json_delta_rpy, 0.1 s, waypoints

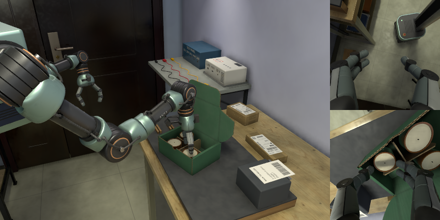R 601 -251 144, 9 -6 -99, 64 77 1, 49, tips 0 -34 146, 12 32 147, -12 33 147. L 542 397 140, -10 -41 -91, -97 23 0, 72, tips 0 45 145, 12 -44 146, -12 -44 147. Base. Camera -67 -831 772, 60 65 -47, 72 -69 -3

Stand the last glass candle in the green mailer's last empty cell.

{"right": {"position": {"x": 5.6, "y": 8.9, "z": 23.3}, "rotation": {"roll": 10.1, "pitch": 2.6, "yaw": -8.8}, "grip": 0.30, "thumb": {"thumb_x": 0.0, "thumb_y": 7.8, "thumb_z": -0.1}, "index": {"index_x": 0.0, "index_y": -6.4, "index_z": 0.0}, "middle": {"middle_x": 0.0, "middle_y": -6.8, "middle_z": 0.0}}, "left": {"position": {"x": 2.8, "y": 5.6, "z": 4.6}, "rotation": {"roll": -0.6, "pitch": -0.6, "yaw": -1.4}, "grip": 0.58, "thumb": {"thumb_x": 0.0, "thumb_y": 0.2, "thumb_z": 0.0}, "index": {"index_x": 0.0, "index_y": -0.1, "index_z": -0.1}, "middle": {"middle_x": 0.0, "middle_y": -0.3, "middle_z": 0.0}}, "base": {"forward": 0.1, "left": 0.1, "turn_left": 0.0}}
